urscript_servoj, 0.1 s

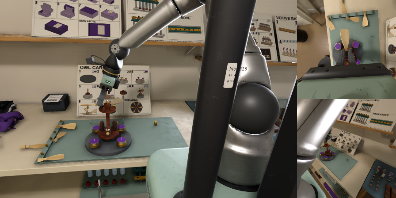R joints 7 40 57 112 -32 32 -24, 417 359 1000, 1 35 -93, 100 -2 0, 11. Torso joints 579. Camera -304 291 1295, 92 -17 -36, -16 -99 4
servoj([0.1204, 0.6927, 0.9943, 1.9620, -0.5598, 0.5667, -0.4203])
rq_move(231)
set_torso([0.579])

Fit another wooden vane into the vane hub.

servoj([0.1199, 0.6932, 0.9921, 1.9634, -0.5610, 0.5639, -0.4196])
rq_move(237)
